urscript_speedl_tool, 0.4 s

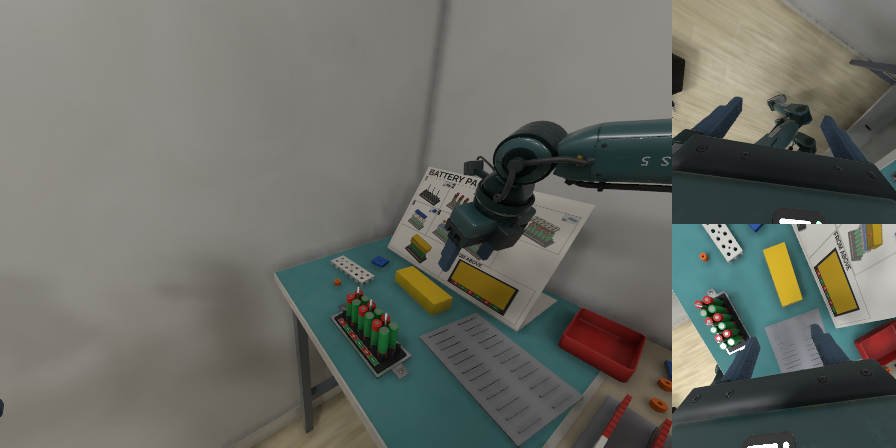R 230 245 387, -1 93 36, 95 -10 29, 72. L -428 305 129, 0 100 0, 69 0 72, 110. Base. Head 14 25. Camera 446, 0 42 91, 100 0 0

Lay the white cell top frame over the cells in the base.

speedl(in_tool([0.000, 0.000, 0.000, 0.00, 0.00, 0.00]), a=5) # right
rq_move(89) # right
speedl(in_tool([0.000, 0.000, 0.000, 0.00, 0.00, 0.00]), a=5) # left
rq_move(0) # left
set_base([0.016, 0.021, 0.029])
set_head([0.00, 0.00])
